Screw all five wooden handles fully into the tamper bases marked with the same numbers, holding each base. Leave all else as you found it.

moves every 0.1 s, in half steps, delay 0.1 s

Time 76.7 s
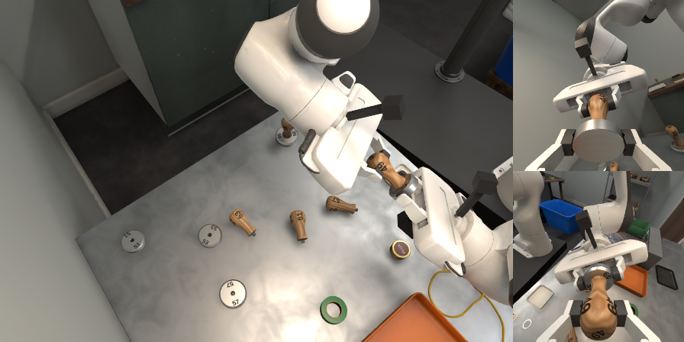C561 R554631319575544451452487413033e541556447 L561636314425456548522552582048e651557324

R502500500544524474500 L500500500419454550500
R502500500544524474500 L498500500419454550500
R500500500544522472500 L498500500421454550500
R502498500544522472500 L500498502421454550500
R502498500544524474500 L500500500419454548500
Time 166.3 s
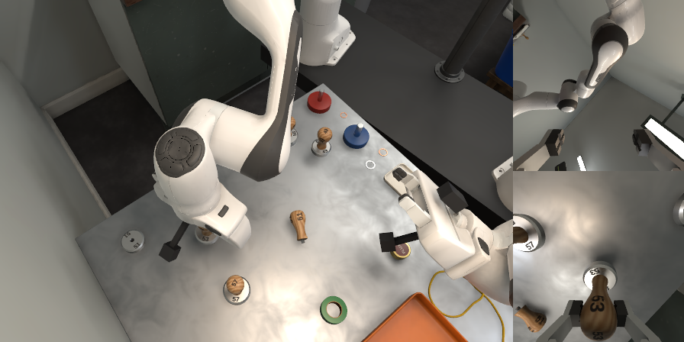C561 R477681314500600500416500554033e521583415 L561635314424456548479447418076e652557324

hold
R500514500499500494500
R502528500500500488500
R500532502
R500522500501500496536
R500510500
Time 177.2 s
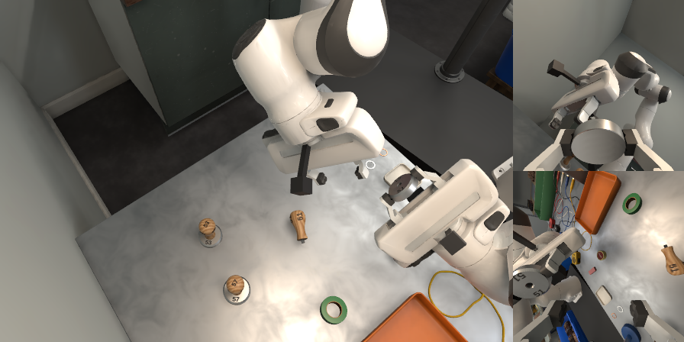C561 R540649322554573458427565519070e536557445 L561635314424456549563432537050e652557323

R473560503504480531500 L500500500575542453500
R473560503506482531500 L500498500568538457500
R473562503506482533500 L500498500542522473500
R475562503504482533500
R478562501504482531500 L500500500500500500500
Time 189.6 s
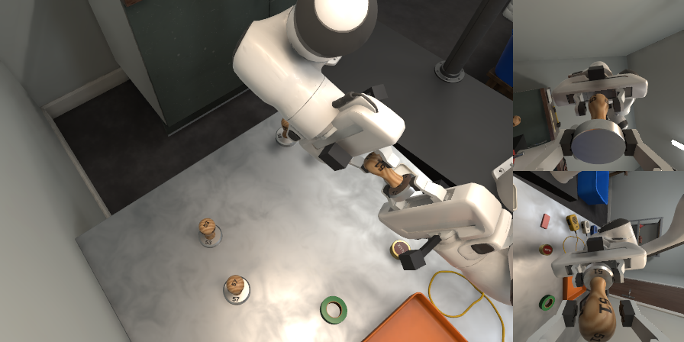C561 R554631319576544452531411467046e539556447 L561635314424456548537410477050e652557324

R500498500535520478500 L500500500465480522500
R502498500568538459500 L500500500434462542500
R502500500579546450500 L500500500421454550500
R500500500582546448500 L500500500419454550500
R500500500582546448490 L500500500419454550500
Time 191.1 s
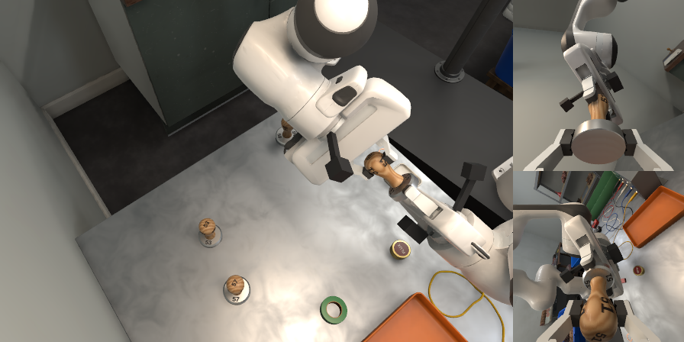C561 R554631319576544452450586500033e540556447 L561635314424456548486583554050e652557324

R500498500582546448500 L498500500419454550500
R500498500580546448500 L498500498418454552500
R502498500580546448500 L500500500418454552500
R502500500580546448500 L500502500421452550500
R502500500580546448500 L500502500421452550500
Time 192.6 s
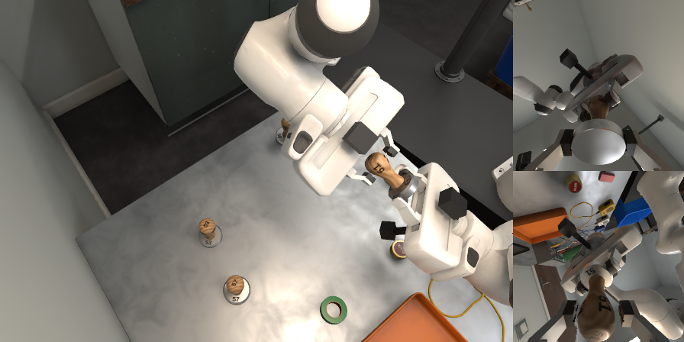C561 R554631319576544451564464568045e540556447 L561636314424456548459474413050e651557324

R500502500
hold
hold
hold
R500500500465480524500 L500500500535520476500
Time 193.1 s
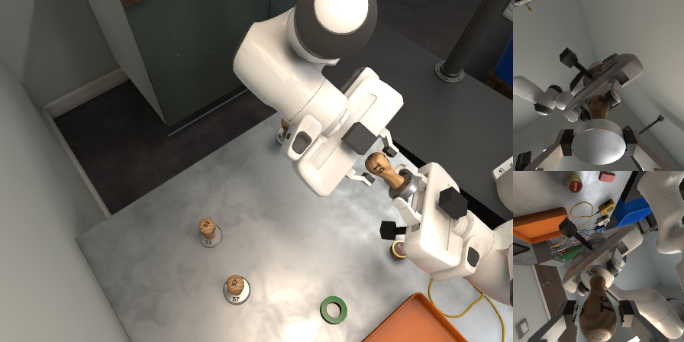C561 R554631319576544452564464568045e540556447 L561635314424456548459474412050e652557324

R500500500429458545500 L500500500571540455500
R500500500418452552500 L500498502581546450500
R500500500419454550500 L498498500581546450500
R502500500419454550500 L500500500579546450500
R500500500418454552500 L500500500579546450500
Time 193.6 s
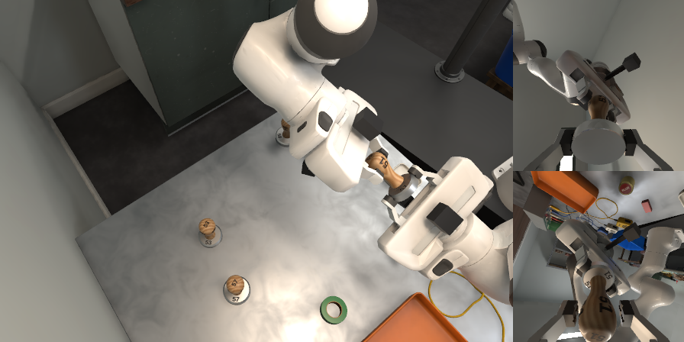C561 R554631319576544452525549584045e540556447 L561636314424456548435557450050e652557324

R498500500418454552500 L500498500582546448500
R500500502419454550500 L500498500582548448500
R502500500419454550500 L500500500579546450500
R500500500418454552500 L500500500579546450500
R498500500418454552500 L500498500581546450500
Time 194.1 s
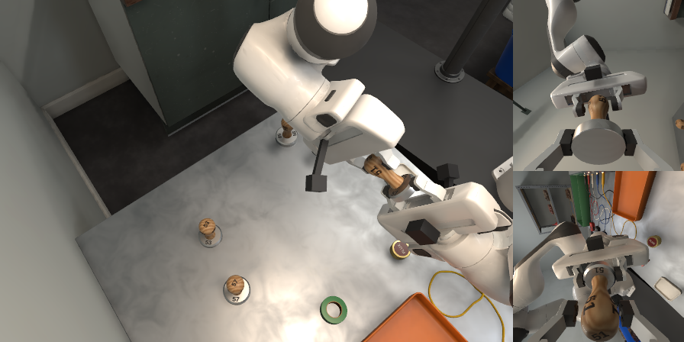C561 R554631319576544452460590519045e540556447 L561636314424456548473589537050e652557324

R498500500420454552500 L500498500581546450500
R500500500421454550500 L500500500581546450500
R502498500419454550500 L500500502580546448500
R500500500419454550500 L500500500580546448500
R498500502419454550500 L500498500581546450500
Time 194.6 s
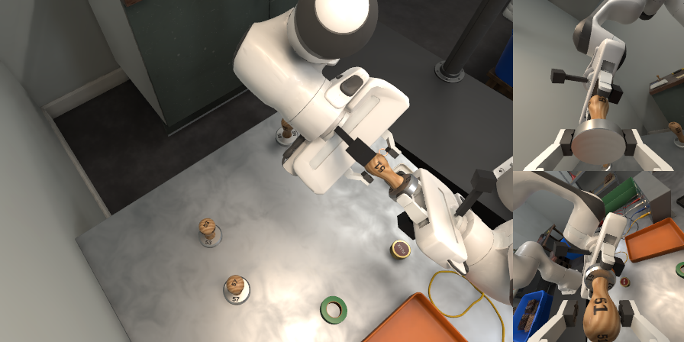C561 R554631319576544452435549442045e540556447 L561636314424457548532540586050e652557324

R500500500419454550500 L500498500581546450500
R500500500418454552500 L498498500581546450500
R500500500418454552500 L500498500581546450500
R500500500419454550500 L500500500581546450500
R500502500419454550500 L500500500579546450500
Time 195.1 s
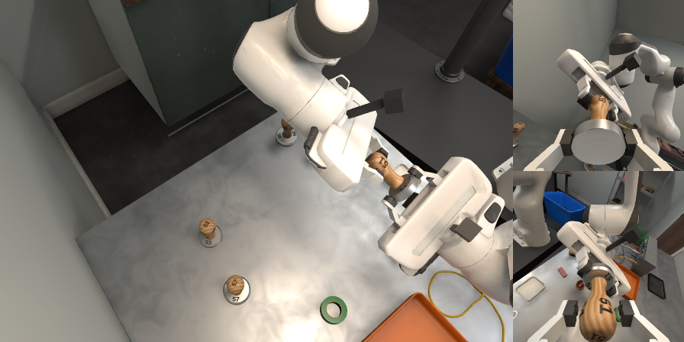C561 R554631319576544452475451416045e540556447 L561636314424456548565443550050e652557323

R502500500421454550500 L500500500579546450500
R500500500425458547500 L500498500577544452500
R500500500432462541482 L500498502568538457500
R500500500456474528500 L500498500544524472500
R502500500480488513500 L500500500520512489500
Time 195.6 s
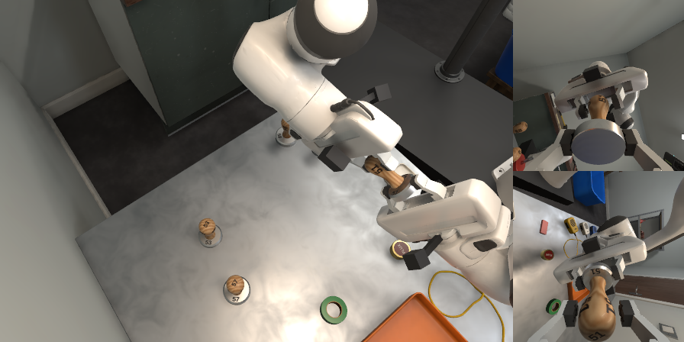C561 R554631319576544452527411463045e540556447 L561635314424456548540410481050e653557323

L500500500506504497500
R500500500504502497500 L500500500496498503500
R500498500535520476500 L500500502465480522500
R500500500568538459500 L500500502434462542500
R500500500581546450500 L500500502419454550500
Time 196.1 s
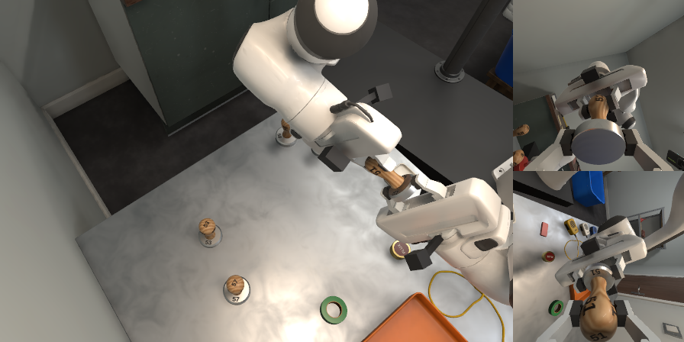C561 R554631319576544452510420441033e540556447 L561635314424456548553416506050e652557323

R500498500582548448490 L500500500419454550500
R500498500581548450500 L498500500419454550500
R500498500581546450500 L500500500419454550500
R502500498581546450500 L500500498419454550500
R502500500580546448500 L500500498419452550500
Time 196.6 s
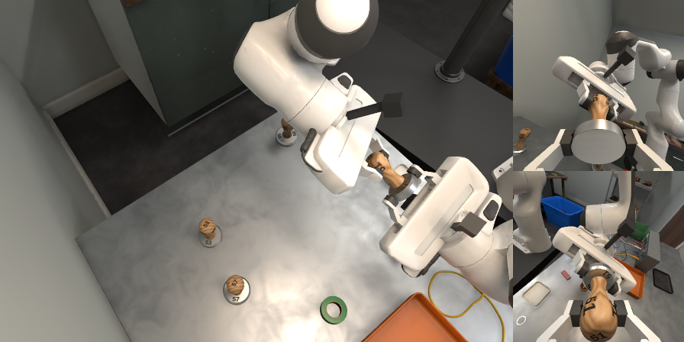C561 R554631319576544452448495415033e540556447 L561635314424456548560484579050e652557323

R500500500580546448500 L498500500419454550500
R500500500582544448500 L498500500419454550500
R502500500582544448500 L500500500418454552500
R502498502582544448500 L500500500418454552500
R502498500582544448500 L500498500419454550500
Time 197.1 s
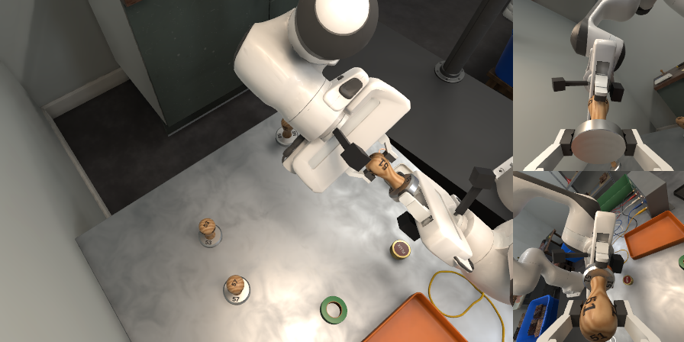C561 R554632319575544451439575473033e540556447 L561635314424456548506569572050e652557324

R500498500582544448500 L500500500419454550500
R502500500581546450500 L500500500419454550500
R500500500581546450500 L498500500419454550500
R500500500581546450500 L500500500419454550500
R500500500581546450500 L498500500419454550500
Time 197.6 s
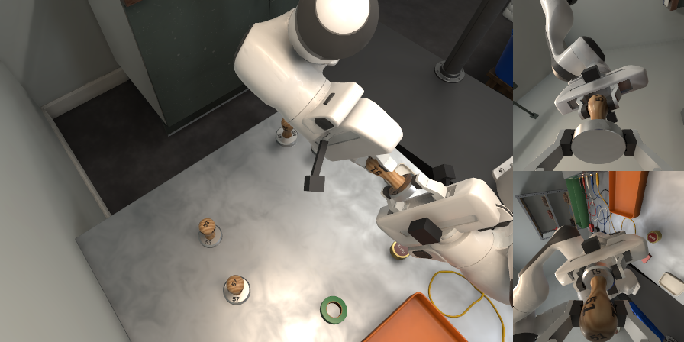C561 R554632319576544451491581558033e540556447 L561635314424455548446584494050e652557324

R500500500581546450500 L498500500419454550500
R500500500582546448500 L500500500419454548500
R502500500582544448500 L500500500419452548500
R502498500579544450500 L500500500419452550500
R500498500577542452500 L498500500423456548500
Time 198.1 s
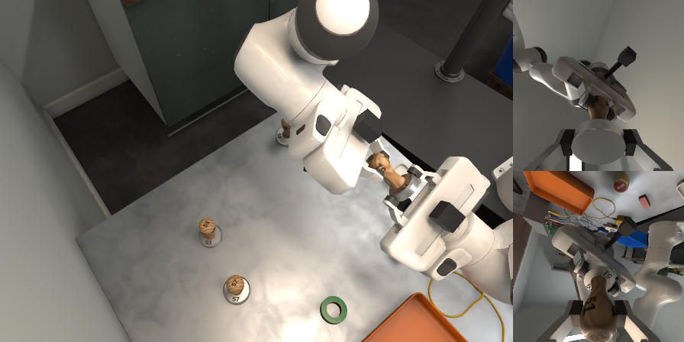C561 R554632318576544452547516587033e540556446 L561635314424456548438526426050e652557324

R502498500568538457512 L500500500432462543500
R502500500544524472500 L500500500456476526500
hold
R500500500472482516500 L498500500529518482500
R498500500434462542500 L498500500566538460500
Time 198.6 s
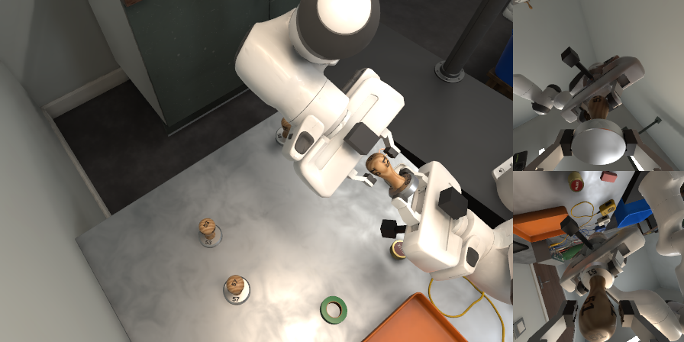C561 R554631318576544452562477575045e540556446 L561636314424456548452488413050e652557324

R500500500418454552500 L500498500579546450500
R500500502416452551500 L502498500579546450500
R500502500418452552500 L500498500579546450500
R498502500418454552500 L498500500582546448500
R500498500419454550500 L500498500582546448500
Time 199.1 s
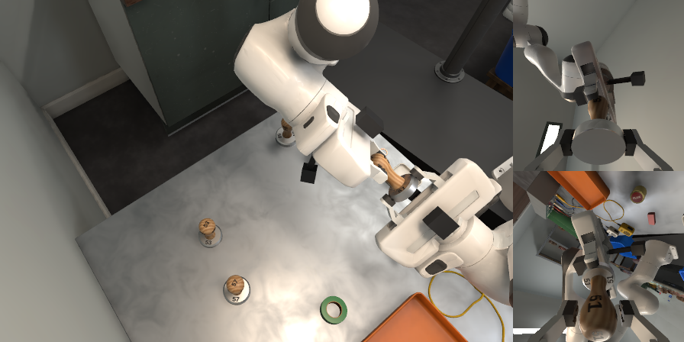C561 R554632318576544452512564576045e540556446 L561636314424456548438571466050e652557324

R500500500419454550500 L500498500579546450500
R500500500418454552500 L500500500579546450500
R500500500420454552500 L500500500581546450500
R498500502421454550500 L500498500581546450500
R498502500419454550500 L500498500582546448500
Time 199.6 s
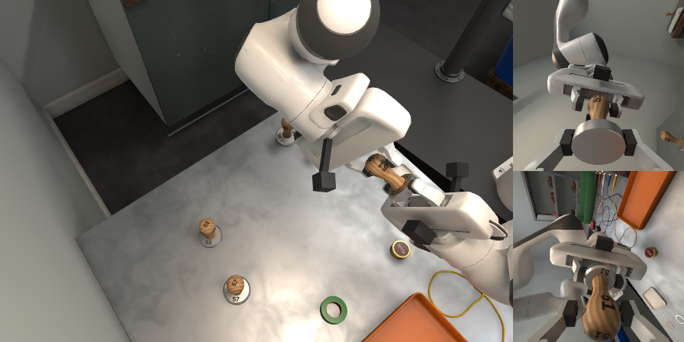C561 R554631318576544452455589510045e540556446 L561636314424456548479587545050e652557323

R500500500419454550500 L500498500580546448500
R502498500418454552500 L500500502579546450500
R500500500418454552500 L500500500581546450500
R500500500419454550500 L500500500581546450500
R502500500419454550500 L500498500581546450500
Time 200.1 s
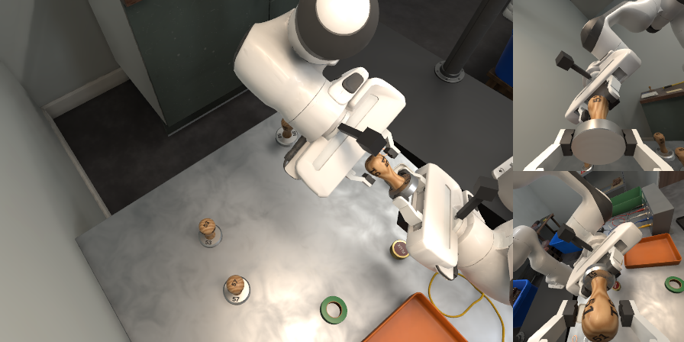C561 R554631318576544452439523424045e540556446 L561636314424456548548513587050e652557323

R500500500421454550500 L500498500581546450500
R500500500421454550500 L500498500579546450500
R500500500419454550500 L500500500579546450500
R500500502419454550500 L500500502582546448500
R500500500419454550500 L500500500582546448500
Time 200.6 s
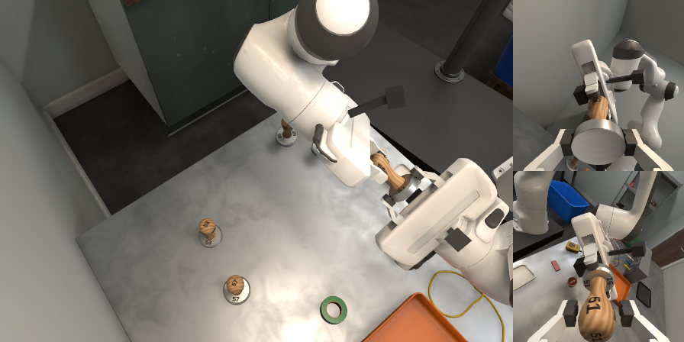C561 R554631318576544452488437423045e540556446 L561636314424456548562430534050e653557323

R500500500423456548500 L500498500575544453500
R500502500432462541460 L500500500566538458500
R500500500456476526460 L500500500544524472500e495500507
R500500500480490511460 L500498500522510487500
R500500500496496503500 L498498500506504497500
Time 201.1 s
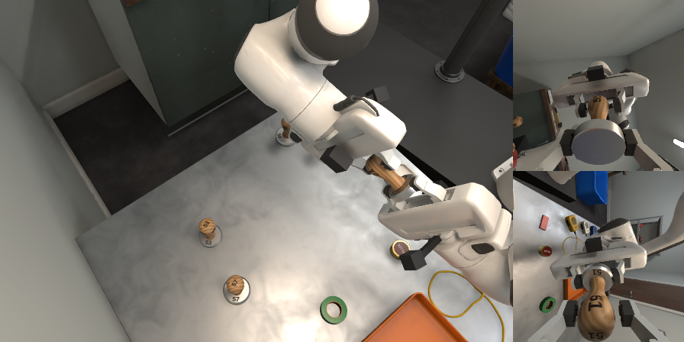C561 R554632318576544451530411467045e540556446 L561636314424457548536410476050e652557324

R500500500500498502500
R500498500500500500466 L498500500500500500500
L500500502
hold
hold
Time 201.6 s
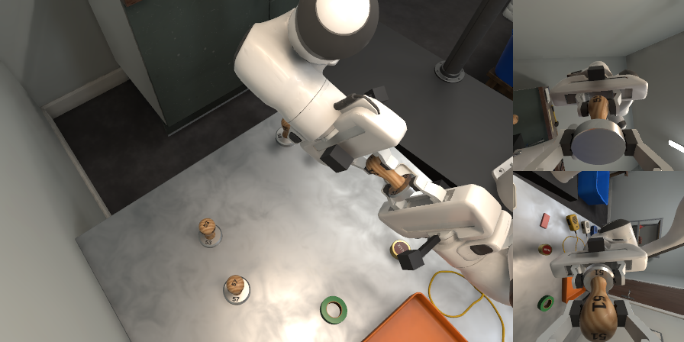C561 R554632319576544452531411467034e540556447 L561635314424456548537410475050e652557324

R500500500520512489500 L500500500465480522500
R500498500540522475500 L500500500432460541500
R500500500546526472500 L500500500421454548500
R500500500544526474500 L500500500421454548500
R500500500544526474500 L500500500421456548500
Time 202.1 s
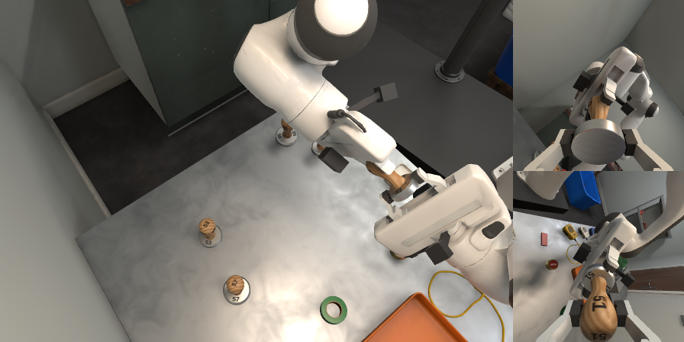C561 R554632319576543452508420440034e540556446 L561635314425455548562428531050e652557324

R500500500546526472500 L498500500421454546500
R500500500546526472500 L500500500421454548500
R502500500546526474500 L500500500421454548500
R500500500546526474500 L500500500421456548500
R500500500544526472500 L500500500421456548500
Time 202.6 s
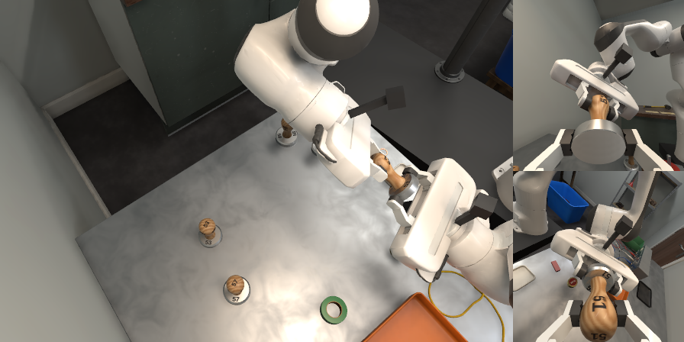C561 R554632318576544451467461414034e540556446 L561635314424456548546517587050e652557324

R500500500544524472500 L500500500423456548500
R500500500546524472500 L500500500423456548500
R500498500546524472500 L500500500421456550500
R502498500546524472500 L500500500421456548500
R500500500546524472500 L500500500421456548500
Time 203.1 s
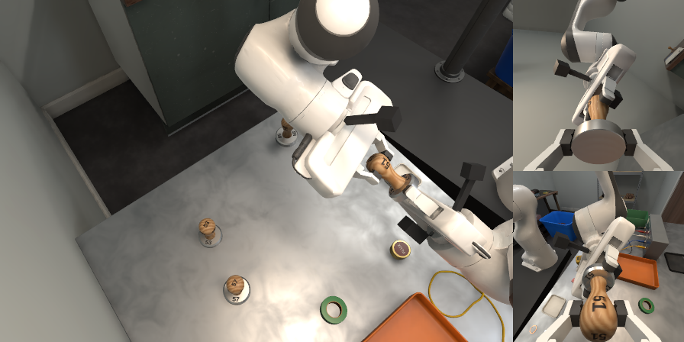C561 R554632318576544451441512420034e540556446 L561635314424456548485583553050e651557324

R502498502546524472500 L500500500421456548500
R500500500546524472500 L498500500421456548500
R502498500544524472500 L500500500421454548500
R502500500544524472500 L500500500421454548500
R502498502544524472500 L500500500421456548500
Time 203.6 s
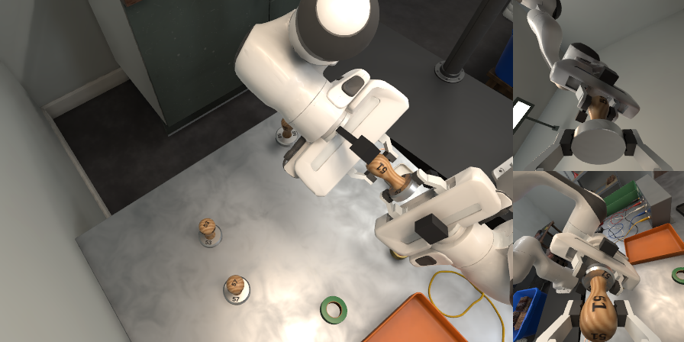C561 R554632318575544451435559453034e540556446 L561635314424456548438572469050e652557324

R500498500546524472500 L498500500421456548500
R500498500546524472500 L498500500423456550500
R502500500544524472500 L498500500423456550500
R502500500544526470500 L500500500421456548500
R502500500546526470500 L500500500421454550500
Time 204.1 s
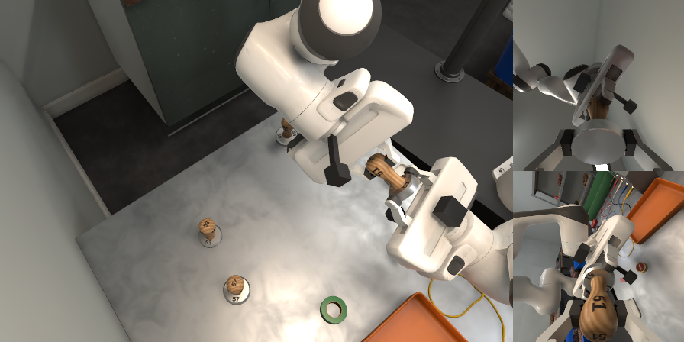C561 R555632318575544452450586500034e540556446 L561636314424456549449494414050e651557325

R500500500544524472500 L498500500427456547500
R498500500527514481500 L498498500456474528500
L500498500485492510500
hold
R500502500502502500500
